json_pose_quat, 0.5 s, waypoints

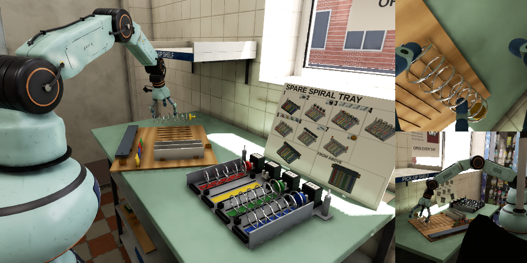R 556 479 99, 25 19 -95, 97 -1 25, 109, tips 0 -60 147, 60 35 147, -49 30 148. Base. Camera 8 -653 451, 52 78 -35, 83 -56 0
{"arm": {"position": [0.556, 0.479, 0.099], "rotation": [0.021, 0.694, 0.702, 0.156], "gripper": 0.109, "thumb": [0.000, -0.060, 0.147], "index": [0.060, 0.035, 0.147], "middle": [-0.049, 0.030, 0.148]}, "base": [0.000, 0.000, 0.000]}

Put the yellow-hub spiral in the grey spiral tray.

{"arm": {"position": [0.514, 0.398, 0.129], "rotation": [0.020, 0.694, 0.702, 0.158], "gripper": 0.094, "thumb": [0.000, -0.056, 0.147], "index": [0.061, 0.035, 0.147], "middle": [-0.042, 0.023, 0.148]}}
